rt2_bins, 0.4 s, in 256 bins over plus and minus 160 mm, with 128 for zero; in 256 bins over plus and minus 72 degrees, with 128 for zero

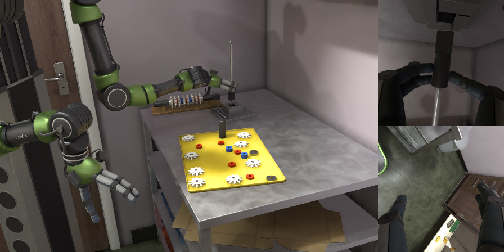R 304 -238 904, 57 -6 -82, 82 -7 57, 126, tips 0 -75 146, 12 74 147, -12 74 147. L 494 651 933, 73 54 -41, -59 81 1, 21, tips 0 19 128, 12 -19 130, -12 -19 130. Base. Camera 699 -939 1435, -24 89 -39, 97 22 -7

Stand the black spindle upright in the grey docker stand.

0 128 128 128 128 128 128 0 128 128 128 128 128 128 128 128 128 128 128 128 128 128 128 242 128 128 128 128 128 128 128 128 128 128 128 128
